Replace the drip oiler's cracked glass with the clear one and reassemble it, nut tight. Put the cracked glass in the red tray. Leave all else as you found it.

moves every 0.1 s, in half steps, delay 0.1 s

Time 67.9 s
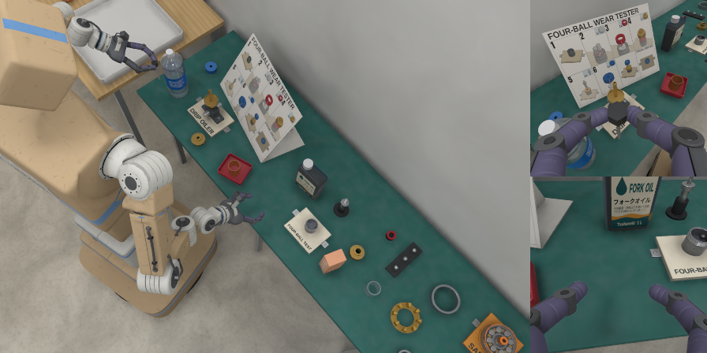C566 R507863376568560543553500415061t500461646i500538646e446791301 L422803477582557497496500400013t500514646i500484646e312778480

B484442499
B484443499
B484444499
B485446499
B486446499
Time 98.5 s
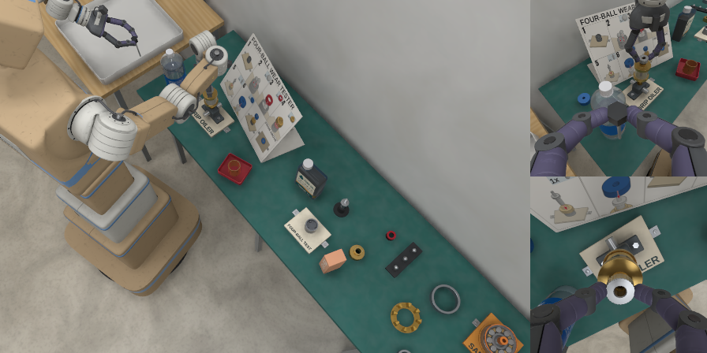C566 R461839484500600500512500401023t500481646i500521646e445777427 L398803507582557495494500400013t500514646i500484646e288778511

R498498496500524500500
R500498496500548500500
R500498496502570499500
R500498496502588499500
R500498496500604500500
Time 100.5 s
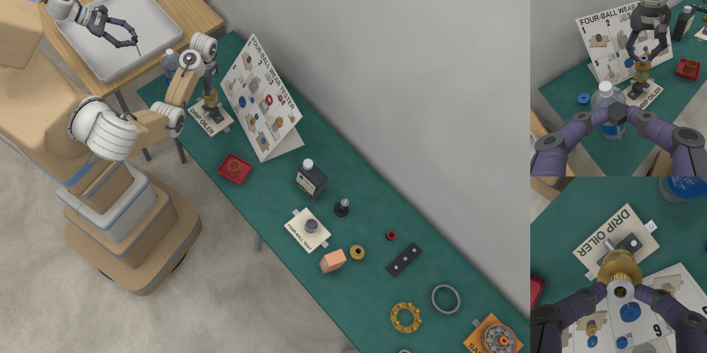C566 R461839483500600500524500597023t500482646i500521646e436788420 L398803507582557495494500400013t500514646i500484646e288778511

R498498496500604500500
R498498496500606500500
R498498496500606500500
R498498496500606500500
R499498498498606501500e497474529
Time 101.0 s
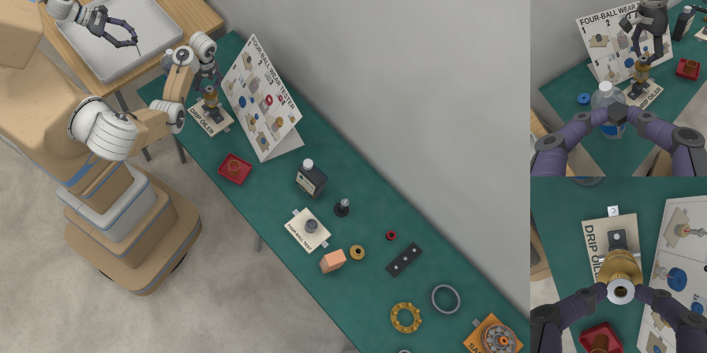C566 R461839483500600501591500541023t500482646i500521646e436786422 L398803507582557495494500400013t500514646i500484646e288778511

R499498498498608501500
R499496498500608500500
R499496498500608500500
R500498496500608500500
R500498496500606500500e491480519
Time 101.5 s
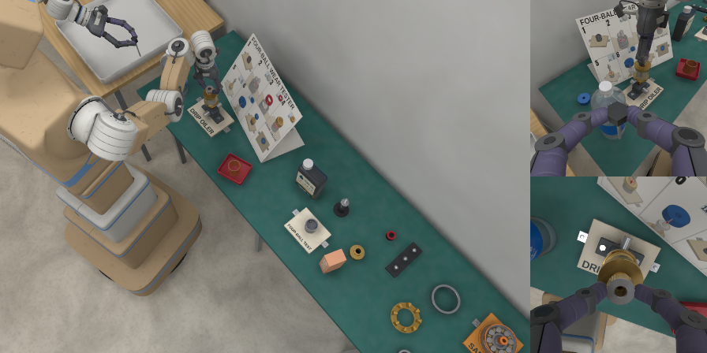C566 R461839484499600500576501435023t500482646i500521646e435779429 L398803507582557495494500400013t500514646i500484646e289778511

R500496496500608500500e494488511
R500496496498606501500e498494505
R500498496498606501500e500496504
R500498496500608500500e499498503
R500496496500608500500e498498501
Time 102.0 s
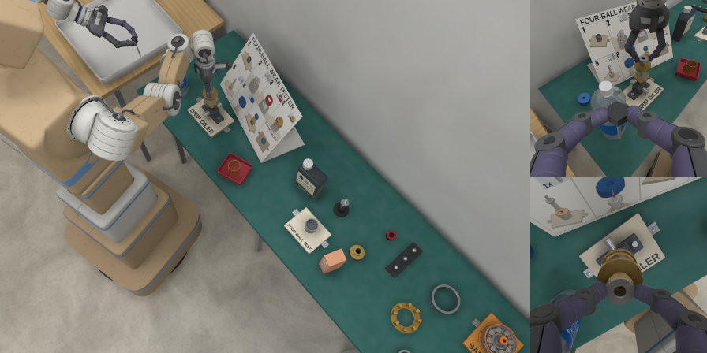C566 R461839484500600500484500401023t500482646i500521646e434778431 L398803507582557495494500400013t500514646i500484646e289778511

R500496496500606500500e499498503
R500498496500604500500e498496505
R500498496500588500500e499498503
R500496494500570500500
R500496494500540500500
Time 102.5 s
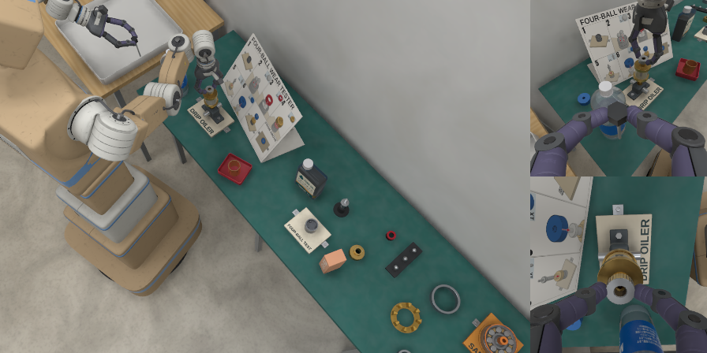C566 R461839484500600500412500453023t500482646i500521646e434777431 L398803507582557495494500400013t500514646i500484646e289778511

R498498496500512500500e498498501
hold
hold
Rt500510497i500486496
Rt500503499i500495499
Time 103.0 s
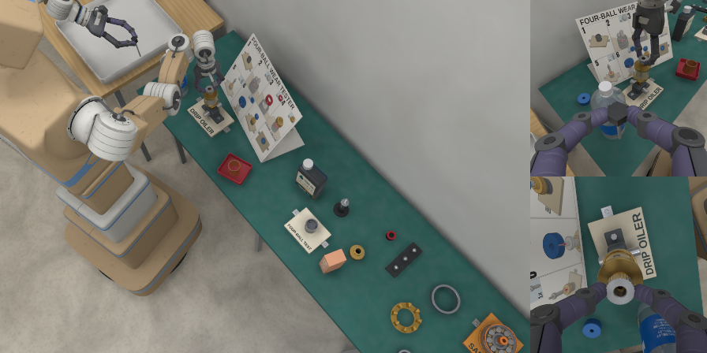C566 R461839484500600500407500463025t500480646i500522646e434777431 L398803507582557495494500400013t500514646i500484646e288778511

Rt500499500i500501500
Rt500497500i500503500
Rt500496500i500505500 Lt500488495i500518492
Rt500492500i500506501
Rt500494500i500503501
Rt500497500
R500496494500498500500
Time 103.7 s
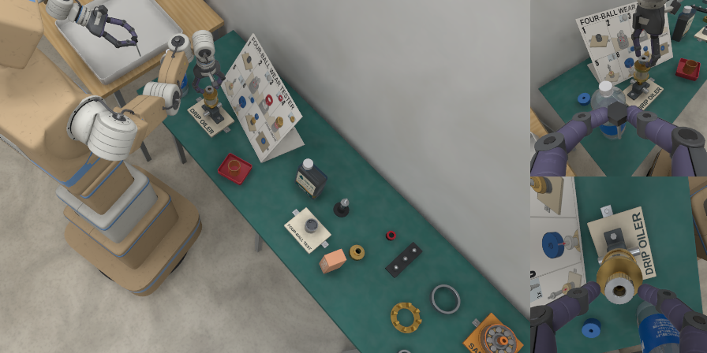C566 R461839484500600500407500463039t500472646i500527647e434777431 L398803507582557495494500400013t500514646i500484646e288778511

R500496496500490500500
R500496496500476500500
R500496496500452500500e502502499
R500496496500430500500
R500496496500412500500
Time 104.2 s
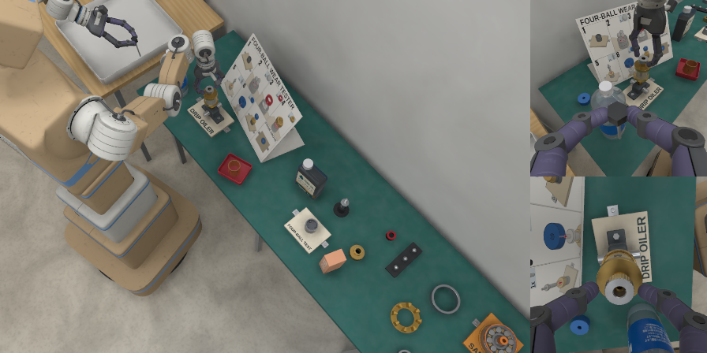C566 R461839484500600500421500439039t500472646i500527647e435779430 L398803507582557495494500400013t500514646i500484646e289778511

R500496496502398499500
R500498494503394501500
R500498496501392502500
R500496496500394500500
R498496496502394499500
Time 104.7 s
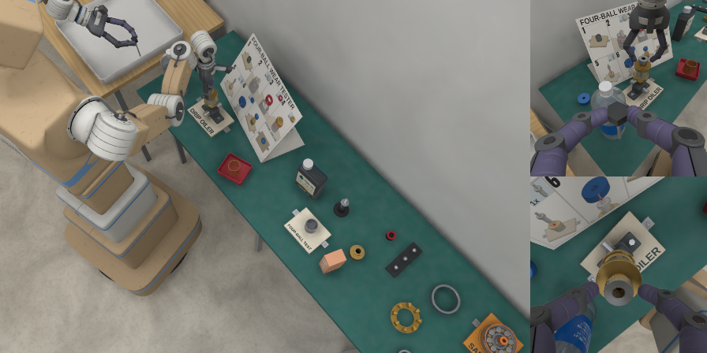C566 R461839484500600500506500400039t500472646i500527647e436784424 L398803507582557495494500400013t500514646i500484646e289778511

R500498496501392502500
R501498497501392502500
R498498496502394499500
R498496496502392499500
R500496496501394502500
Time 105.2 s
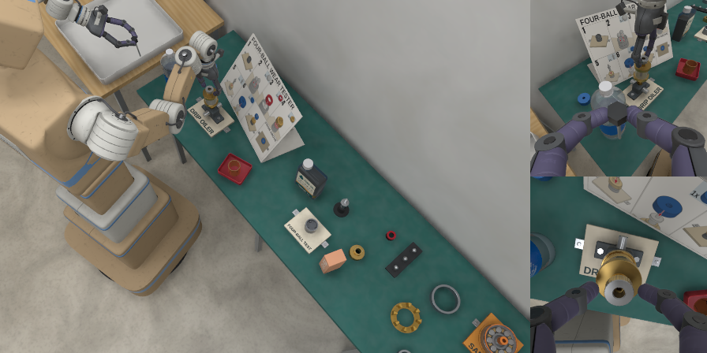C566 R461839484500600500584500446039t500472646i500527647e436787421 L398803507582557495494500400013t500514646i500484646e289778511

R501498497501392502500
R499498498500394500500
R499496498500392500500
R501496497500392500500
R500498496500394500500
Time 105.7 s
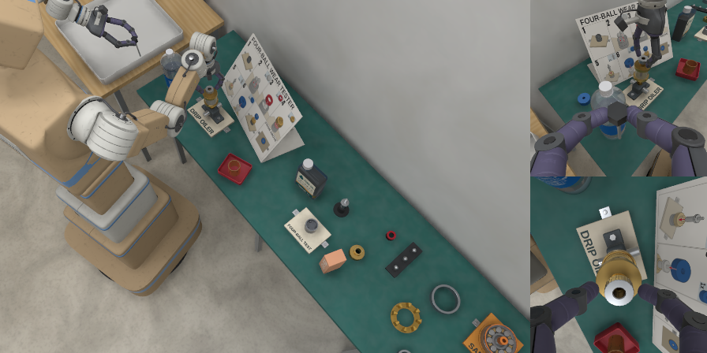C566 R461839484500600500585500553039t500472646i500527647e436787420 L398803507582557495494500400013t500514646i500484646e289778511

R500498496501394502500
R499498498501394502500
R499498498500392500500
R498496496500392500500e517480515
R500496496500394500500
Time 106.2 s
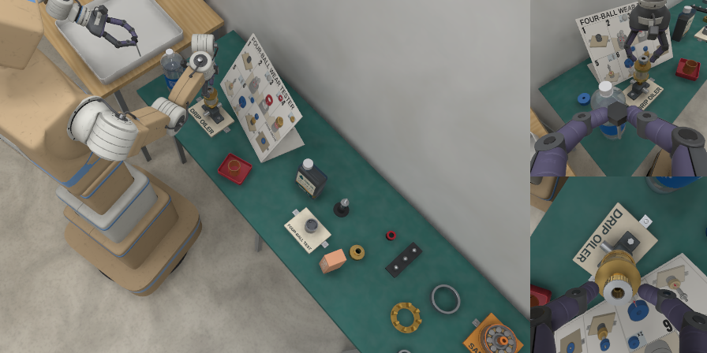C566 R461839484500600500499500600039t500472646i500527647e438785422 L398803507582557495494500400013t500514646i500484646e289778511

R498496496500394500500
R500498496498392501500
R500498496498392501500
R501496497500392500500
R498496496500392500500
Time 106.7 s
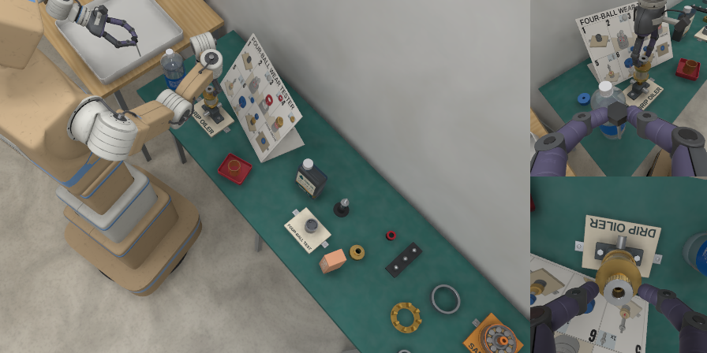C566 R461839484500600500414500551039t500472646i500527647e443780426 L398803507582557495494500400013t500514646i500484646e288778511

R498496496500392500500
R500496496498394501500e525474509
R500496494499392503500e516484506
R498496494501392502500e505494502
R498496496500392500500e503496501
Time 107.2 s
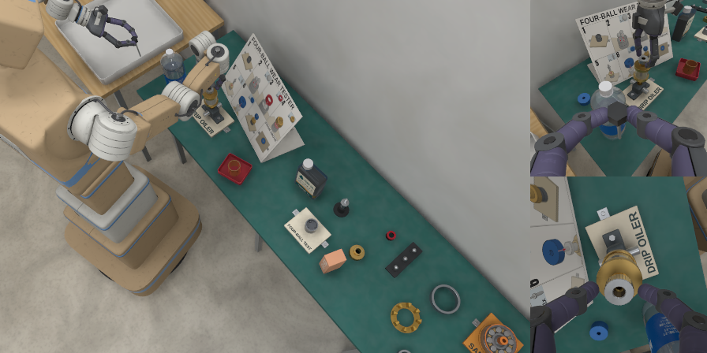C566 R461839484500600500412500452039t500472646i500527647e448775427 L398803507582557495494500400013t500514646i500484646e289778511

R498496496500394500500e503496501
R498496496500392500500e503498501
R500496496500394500500e504494500
R500496496500410500500
R500496496502432499500
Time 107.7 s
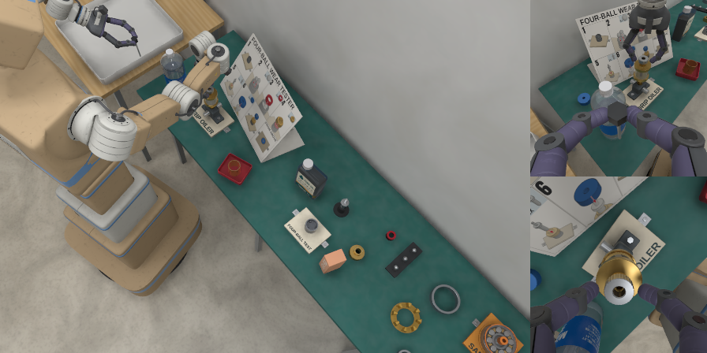C566 R461839484500600500493500400039t500472646i500527647e448773428 L398803507582557495494500400013t500514646i500484646e288778511

R500496494500462500500
R498496494501488502500
hold
R498496496
Rt500505500i500495500
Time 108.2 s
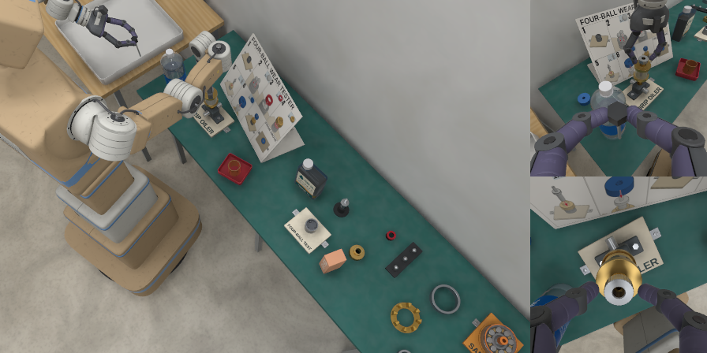C566 R461839484500600500517500401039t500472646i500527647e450772428 L398803507582557495494500400013t500514646i500484646e288778511

hold
Rt500505500i500495500
R500498496t500505500i500495500
Rt500505500i500495500
Rt500501500i500498500
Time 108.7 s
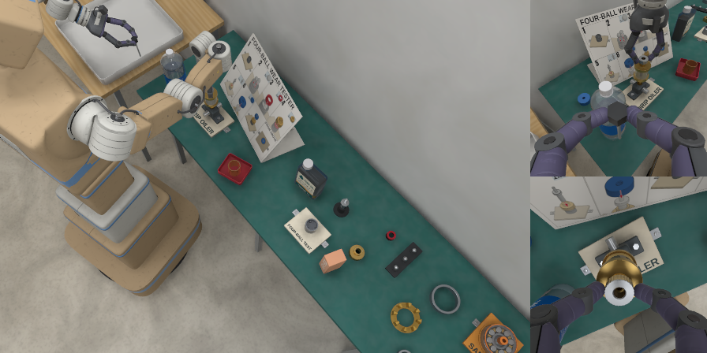C566 R461839484500600500517500401027t500479647i500522647e450772428 L398803507582557495494500400013t500514646i500484646e288778511

Rt500508497i500487495
Rt500516493i500475489
Rt500522490i500468484
R498496496500508500500
R498494496500522500500i500469486
R498494496500546500500e483520496
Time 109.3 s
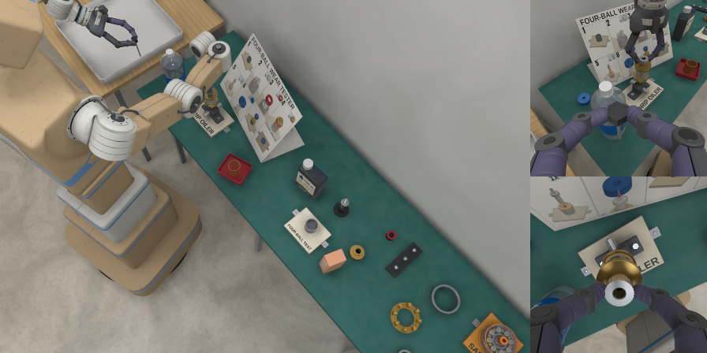C566 R461840484500600500510500400023t500481645i500520646e449773428 L398803507582557495494500400013t500514646i500484646e288778511

R498496496500570500500
R498496494500586500500
R498496494499600498500
R498496496499604498500
R498496496502608499500
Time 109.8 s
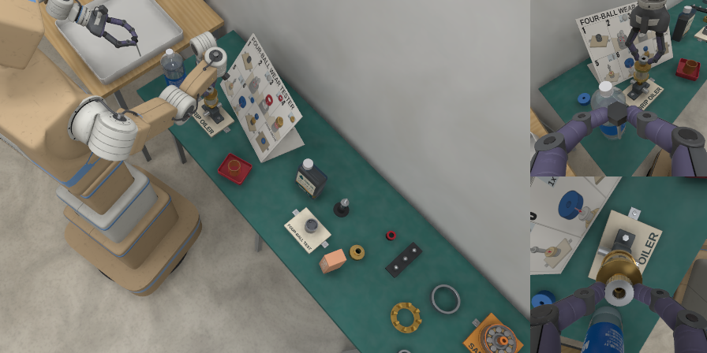C566 R461840484500600499432499426023t500481645i500520646e443780426 L398803507582557495494500400013t500514646i500484646e289778511

R498496496502606499500
R498496496500606500500
R498496496500608500500
R498496496499604498500
R497496497499604498500
